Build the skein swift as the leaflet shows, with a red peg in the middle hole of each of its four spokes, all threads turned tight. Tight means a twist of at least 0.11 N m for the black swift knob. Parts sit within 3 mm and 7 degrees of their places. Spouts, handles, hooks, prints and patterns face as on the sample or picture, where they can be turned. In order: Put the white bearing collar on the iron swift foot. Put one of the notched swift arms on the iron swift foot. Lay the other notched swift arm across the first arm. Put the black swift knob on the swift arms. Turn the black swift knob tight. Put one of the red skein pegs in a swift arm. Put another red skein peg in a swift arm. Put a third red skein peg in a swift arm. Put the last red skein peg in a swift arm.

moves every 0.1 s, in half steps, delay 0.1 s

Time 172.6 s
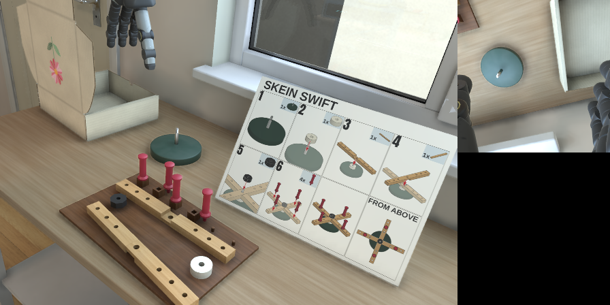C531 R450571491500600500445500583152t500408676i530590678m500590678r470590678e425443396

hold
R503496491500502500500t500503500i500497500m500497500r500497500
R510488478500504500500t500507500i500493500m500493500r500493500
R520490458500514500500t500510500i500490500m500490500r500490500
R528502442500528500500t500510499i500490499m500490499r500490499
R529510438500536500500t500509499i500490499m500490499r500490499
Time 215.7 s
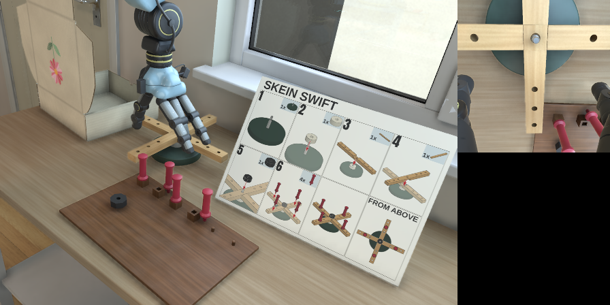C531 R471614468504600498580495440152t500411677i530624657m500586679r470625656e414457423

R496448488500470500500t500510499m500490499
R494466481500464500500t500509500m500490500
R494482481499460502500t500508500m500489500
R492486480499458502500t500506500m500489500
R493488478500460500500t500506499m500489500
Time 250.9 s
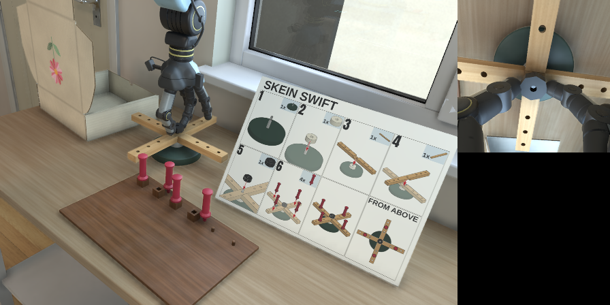C531 R480614480500600500558500582029t500473675i530601674m500525678r470601673e441464410

R500500500498610499500
R498500499500610500500t500517494i500498501r500499500
R498500499501610498500e462498529
R500500500498608499500
R500500500498608499500m500472489r500498501
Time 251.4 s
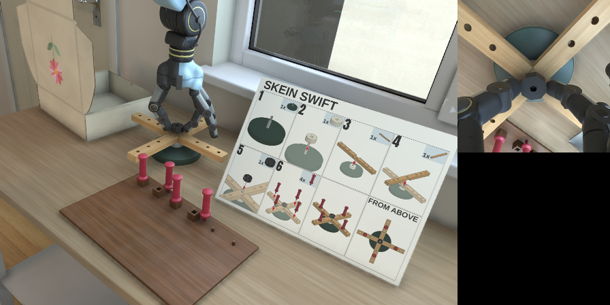C531 R480614480500600500600500497029t500472675i530596676m500524678r470597676e430463418

R500500500500610500500
R500498500501610498500
R500500500501608498500
R500500500498606499500
R500500500498606499500
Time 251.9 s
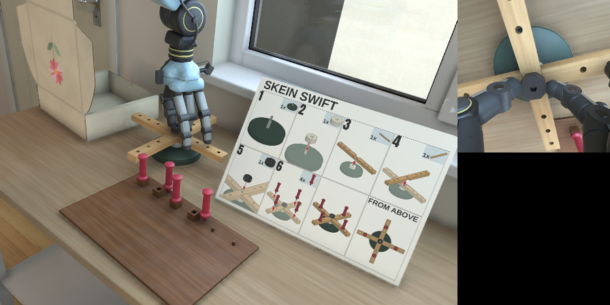C531 R480614480500600500554500416029t500472675i530595676m500525678r470595677e419464426

R500500500500606500500
R500498500501594498500
R502500501500558500500
hold
R503498499500502500500
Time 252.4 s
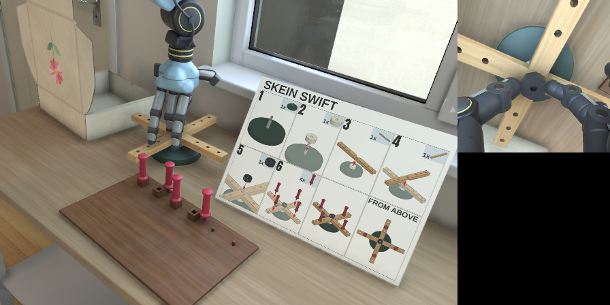C531 R480615480499600500473500404029t500472675i530595676m500525678r470595677e409468433

hold
R500500500500500500500
hold
hold
hold
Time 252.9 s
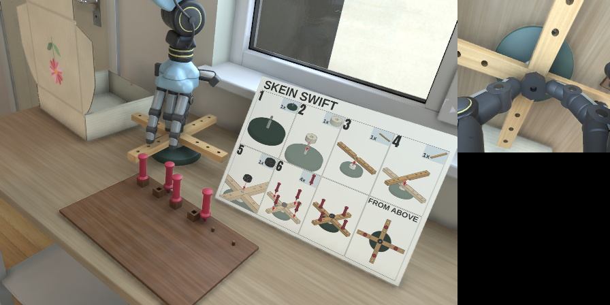C531 R480615480499600500473500404029t500472675i530595676m500525678r470595677e409468433

R500500500500498500500t500514495m500478492
R503498499500496500500t500505499m500491498
R503498499501494498500t500499500m500500501
R501500498501486498500m500501500
R500500500500454500500
R500500500499418502500t500499500m500500499
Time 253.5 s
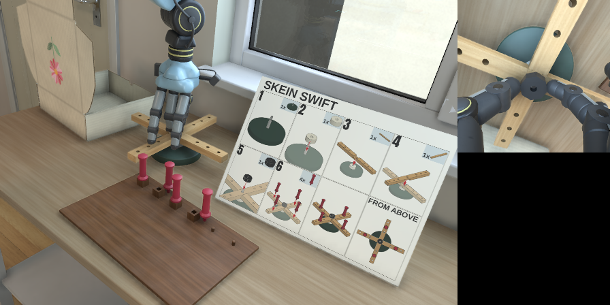C531 R480614480500600500481500402033t500471676i530595676m500527679r470595677e411467432

R503500499500400500500t500497499m500502499
R501500498500396500500t500494500i500508496m500506499r500509496
R498500499500396500500t500493500i500517491m500506500r500517491
R500498500499396502500t500496500i500520488r500521487
R500498500501396503500t500499500i500516489m500501500r500517488
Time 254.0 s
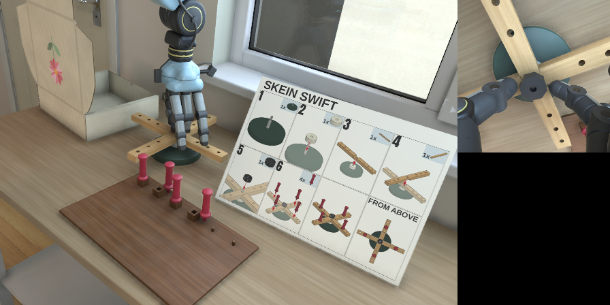C531 R480615480500600500557500418042t500466675i530602673m500531678r470603673e419465426

R500500500501396503500i500514490r500514489
R500500500502396501500i500510492
R500500500500398500500r500506495
R500498500500398500500
R500500500499396502500
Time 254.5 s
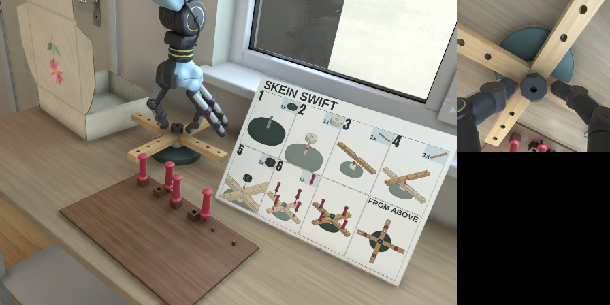C531 R480614480500600500600500507045t500465675i530623658m500532678r470624658e431463417

R500500500501396503500i500501499
R500500500502404501500
R500498500500440500500
R500498500500476500500
hold
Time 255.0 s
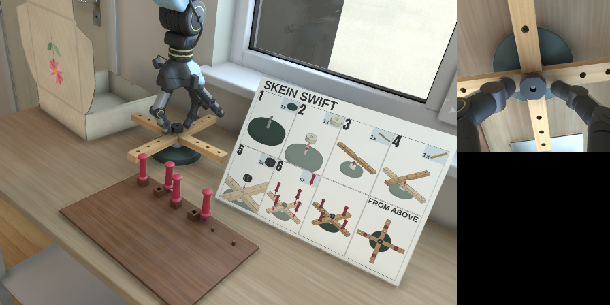C531 R480614481500600500569500572045t500465675i530625657m500532678r470625657e438464411

R501500498
hold
hold
R500500500500502500500t500502500m500497500
R499500497t500506500m500496500
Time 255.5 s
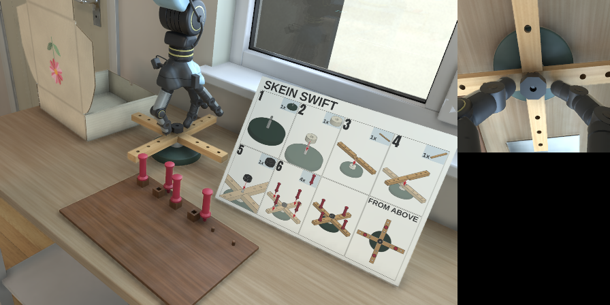C531 R480614480500600500569500573044t500465675i530625657m500532678r470625657e439463411

R499500497500504500500t500509500m500496500
R501500498500508500500t500504500m500496500
R500500500500518500500t500504500m500496500
R500500500500534500500t500499500m500496500
R500500500500564500500t500505499i500499501m500492498r500499501
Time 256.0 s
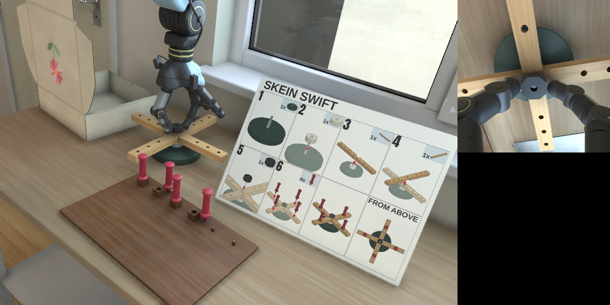C531 R480614480500600500576500565034t500471676i530625657m500528678r470625657e438463412

R500500500500592500500t500516495i500494505m500476491r500496503
R497500501500606500500t500527489i500493506m500463482r500493506
R498498499500610500500t500527489i500492506m500462481r500493506
R500498500498610499500i500492506m500462482r500492506e459502530
R500498500498610499500t500524490i500492506m500463483r500492506
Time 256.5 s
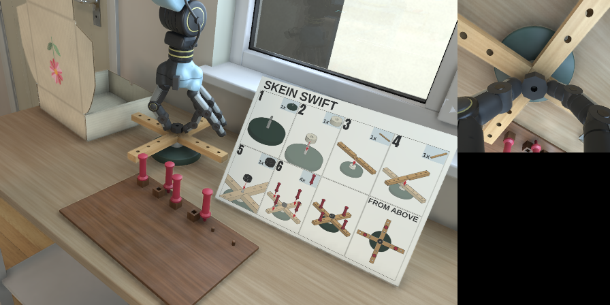C531 R480615480500600500597500476028t500474675i530616664m500525677r470617664e427463420

R500498500500608500500t500524491i500492505m500464484r500492506
R500498500501606498500t500523491i500492505m500465484r500492505
R500498500499604497500i500492505r500492505
R500498500498604499500i500492505m500466485r500496503
R501498498500606500500i500492505r500495503
